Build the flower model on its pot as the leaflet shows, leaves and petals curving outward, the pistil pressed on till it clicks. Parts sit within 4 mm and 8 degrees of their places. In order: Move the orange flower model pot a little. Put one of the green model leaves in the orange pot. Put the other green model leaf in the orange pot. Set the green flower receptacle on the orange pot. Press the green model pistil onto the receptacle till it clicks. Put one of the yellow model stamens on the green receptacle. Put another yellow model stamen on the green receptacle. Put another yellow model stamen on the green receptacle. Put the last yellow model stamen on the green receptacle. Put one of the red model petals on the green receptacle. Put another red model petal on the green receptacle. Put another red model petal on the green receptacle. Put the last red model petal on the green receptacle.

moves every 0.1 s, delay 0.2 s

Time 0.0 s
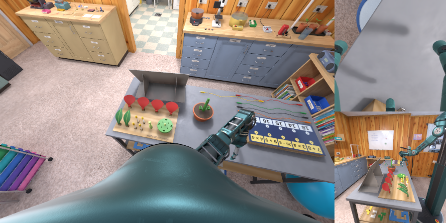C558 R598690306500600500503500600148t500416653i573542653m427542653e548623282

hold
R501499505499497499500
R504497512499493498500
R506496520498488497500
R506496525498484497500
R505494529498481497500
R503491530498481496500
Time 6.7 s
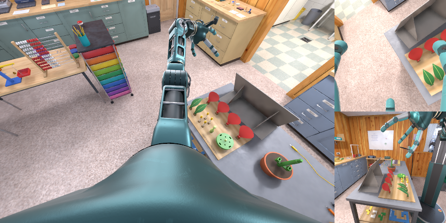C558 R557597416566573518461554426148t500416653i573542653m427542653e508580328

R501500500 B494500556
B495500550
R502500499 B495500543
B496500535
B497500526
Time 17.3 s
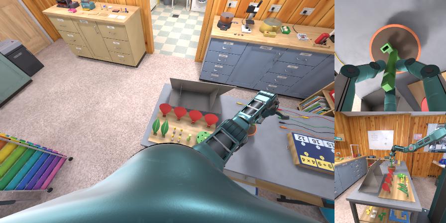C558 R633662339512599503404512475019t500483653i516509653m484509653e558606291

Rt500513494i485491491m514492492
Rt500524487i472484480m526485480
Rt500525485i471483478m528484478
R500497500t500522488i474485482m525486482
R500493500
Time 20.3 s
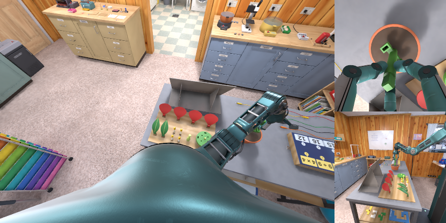C558 R629654320511599500401511502013t500486652i513508652m488507652e553618282

R493499470499513500500
R495501480500508500500
R497504490500504500500
R498501497
hold
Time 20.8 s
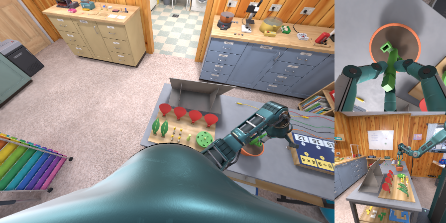C558 R627657305511599497403511523013t500486652i513508652m488507652e551623277

R498493500500500499500
hold
hold
R498495498
R498498499499500500500
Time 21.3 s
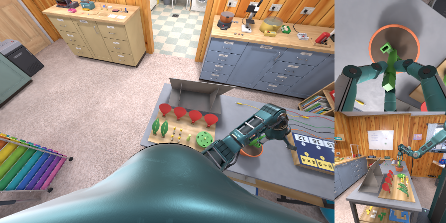C558 R627659305511599497404511524013t500486652i513508652m488507652e550624276

R498500500
R499500500499500500500
R498499499
R498502499t500523487i472484480m527485480
R498500499t500508497i490494495m510494495
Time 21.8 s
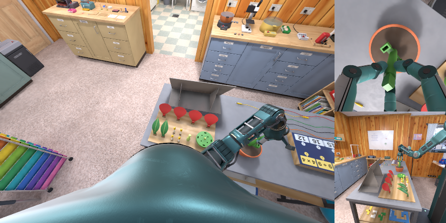C558 R627661305510599495404511524013t500486652i513508652m488507652e550624276

Rt500499500i501500500m499500500
Rt500499500m499501500
Rt500499499i501501499m499501499
Rt500499499i501501499m498501499
Rt500495499i504502499m495503500
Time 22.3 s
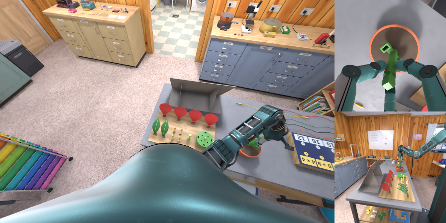C558 R628661305511599496404512524018t500483653i516509653m486508652e551624277

Rt500489500i509505500m491505501
Ri507504500
Rt500495500m495503500
Rt500499500
hold
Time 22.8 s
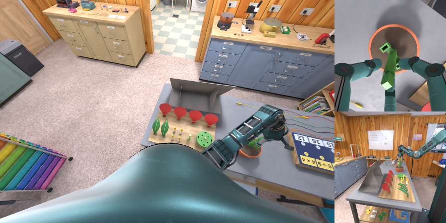C558 R627662305511599496404511524037t500473652i523514652m478513653e551624277

hold
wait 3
R501501501
R501502501
hold
hold
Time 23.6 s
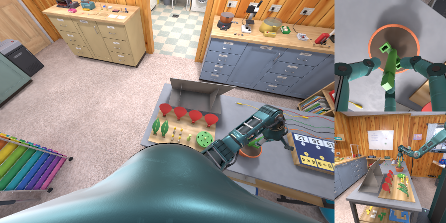C558 R628662305510599495404511524038t500473652i524514652m477513652e551624277

R500498500
R500491500
R500482500
R500472500
R499467500t500502500i498499500m502499500
R493467502499498502500t500504500i496498500m503498500
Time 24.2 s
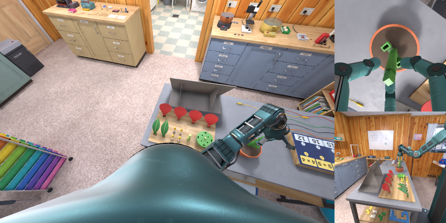C558 R628659305511599495404511524038t500473652i524514652m477513652e552623278

R485473506499495504500t500501500i499500500m501500500
R470488511498490507500t500507498i492495497m508495497
R457505516497486510500t500501500i499499500m501499500
R450514518496484512500t500504499i495497498m505497498
R450514518497484512500t500509497i489494495m511494495
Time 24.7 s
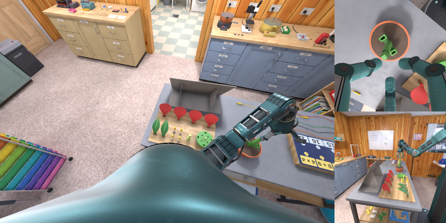C558 R619646308505600494401505514027t500478651i519511651m482510651e550622281

R450514518497484512500t500499501i502501501m498501501
R450515518497484512500i505503503
R450515518497484512500
R450515518497484512500
R451514518497484512500t500499500
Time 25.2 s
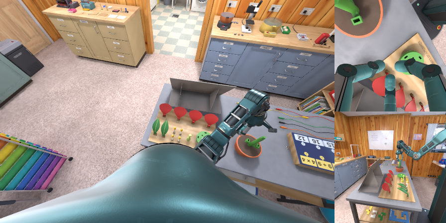C558 R592653317487598487402485485026t500478652i519511652m482510651e540628283

R450514518497484512500
R450515518497483512500
R450516518497484512500
R450515518497484512500
R450515518497484512500
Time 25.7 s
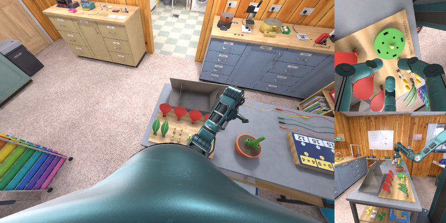C558 R566661326473593475416464459029t500477652i520512652m481511652e531631286

R450515518497484512500
R450515518497484512500
R449515518498484512500
R450515518498484512500
R450515518498485511500
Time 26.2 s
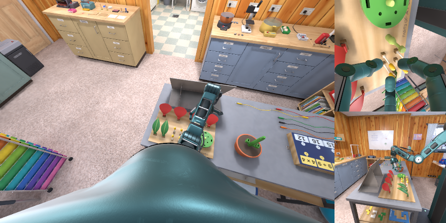C558 R539669335464584459441446441029t500477652i520512652m481511652e522630292

R452514518497485511500
R456514516498486510500
R461512514498488509500
R469510508499491507500
R477508504500494505500
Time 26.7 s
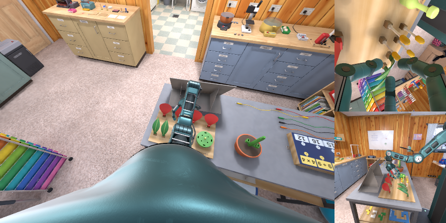C558 R516675343461575446468434432029t500477652i520512652m481511652e516627299

R488505501500497503500
hold
hold
R500500500
R499500499
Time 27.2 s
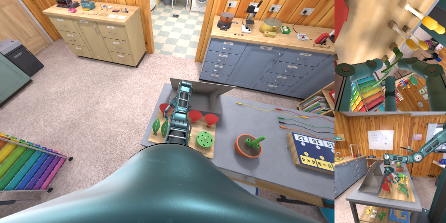C558 R506679345462571440480431431029t500477652i520512652m481511652e513624302

R496503493
R493507486
R490509481
R489509479
R489510478
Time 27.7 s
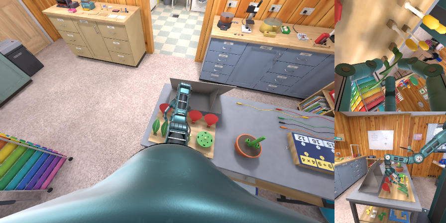C558 R505680342461571441480431431029t500477652i520512652m481511652e511627299

R489511479
R489512480
R490512482
R492510486
R494508490
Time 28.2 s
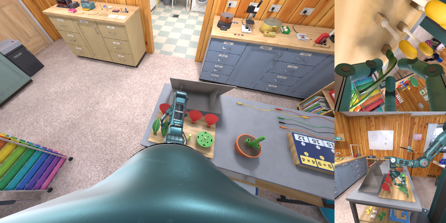C558 R498686330461571441480431430029t500477652i520512652m481511652e507637286

hold
R499502498
R500500500
Rt500505500i496498500m503498500
hold
Rt500505500i496497500m504498500
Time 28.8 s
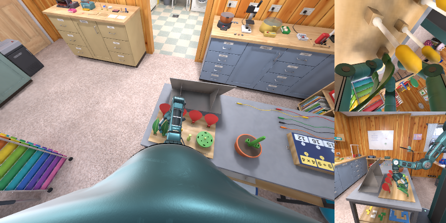C558 R496689327461571441480431431029t500477652i520512652m481511652e507638283

Rt500505500i495497500m504498500
Rt500505500m504498500
Rt500505500i495497500m504498500
Rt500505500i495497500m504498500
Rt500505500i495497500m504498500
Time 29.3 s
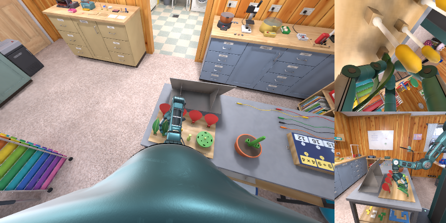C558 R496689327461571441480431431014t500486652i513508653m486508652e507638283

Rt500500499i497498500m504498500
Rt500499499i500500499m505497500
Ri500500499m505497500
Rm506497499
Rt500503499i496497498m505497497
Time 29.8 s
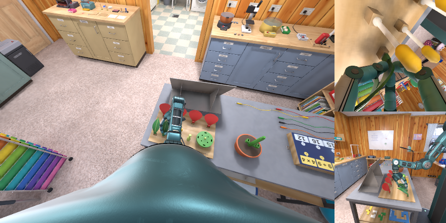C558 R496689327461571441480431431008t500487653i510506653m490506653e507638283

Rt500509496i487493493m512493492
Rt500515492i481489487m519489486
Rt500517490i481489486m521488484
R500499501i483490488
R500496501t500517491m519489486
R500492501
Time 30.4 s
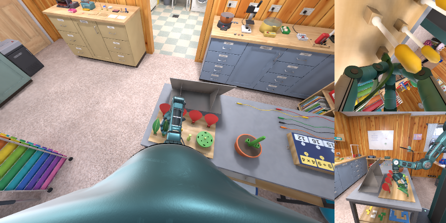C558 R496689327461571441480431431001t500488652i506503650m494504652e507638283

R501489501m519488486
R500487500
R500486499
R500487499i482490487m518488486
R500489500
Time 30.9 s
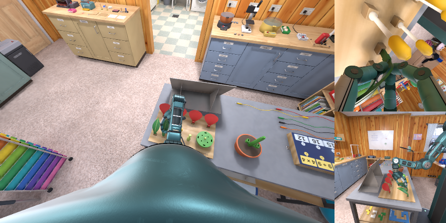C558 R496685327461571441480431430001t500488652i506503650m494503651e506638283

R500492501t500517490m518488487
hold
R500499500m518488487
Rm518488487
Rm517488487
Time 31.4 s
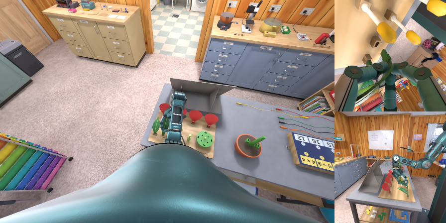C558 R496680327461571441480431431000t500488652i506503650m494503651e507638284

R502496501501500500500m517488487
R505489504503500499500m517488487
R510483509506502499500m517488487
R516480514507506498500m517488487
R521478517508510499500i482489487m517488488
R523478519507515500500m517488488
R522481518505518501500i482489487m517488488
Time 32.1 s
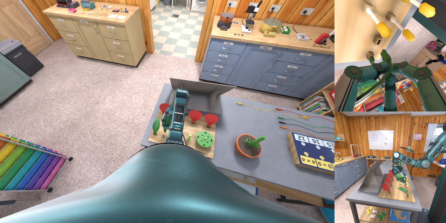C558 R501673332460576449474438426000t500488652i506503650m494503651e510637286

R521484517504519502500i482489487m517488488
R519487516502519502500i482489487m517488488
R518489515501519503500i482489487m516488488
R518490514501519503500i482489486m516488488
R518492513501520503500i482489486m516488488
